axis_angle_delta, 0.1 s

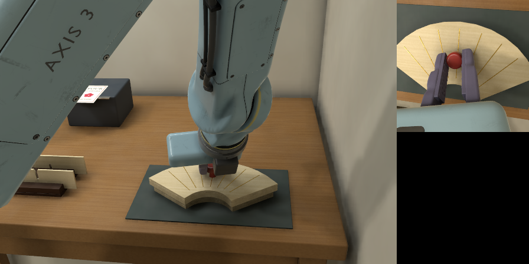R 448 -210 49, 51 14 -85, 27 -96 0, 18. Camera -90 -276 403, 87 15 -47, 15 -99 -5

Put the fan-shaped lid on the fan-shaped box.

position: 0.0 0.0 0.0; gripper: 4.2
